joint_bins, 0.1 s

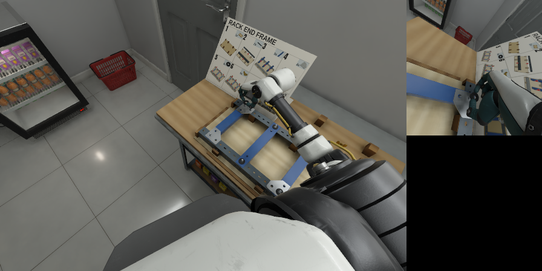R joints 6 41 95 42 -62 -1, 475 -445 96, 0 0 -100, 100 7 0, 9, tips 17 30 107, 18 63 108, 7 45 63, -10 43 56, -22 42 51. Torso joints 440. Base. Head -26 57. Camera 54 -36 709, 48 -23 -84, -44 -90 0

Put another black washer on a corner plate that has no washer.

128 128 128 128 128 128 0 128 128 128 128 128 128 128 128 128 128 128 128 128 128 128 128 128 128 128 128 128
